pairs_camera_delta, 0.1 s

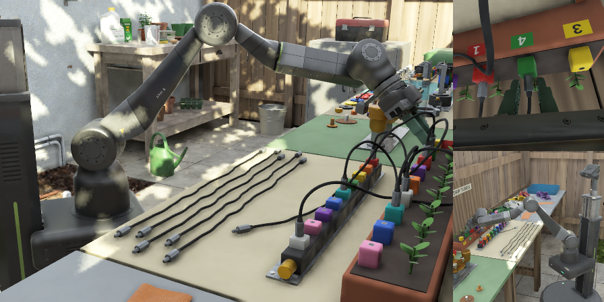R 446 -32 1129, 54 81 -22, 63 -21 75, 24. Base. Camera 405, 1 -96 -28

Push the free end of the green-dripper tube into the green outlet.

position x=-15 y=-20 z=+1 rotation rx=+0.0 ry=-1.1 rz=+1.1 | base forward=+0 left=+0 turn_left=+0.0
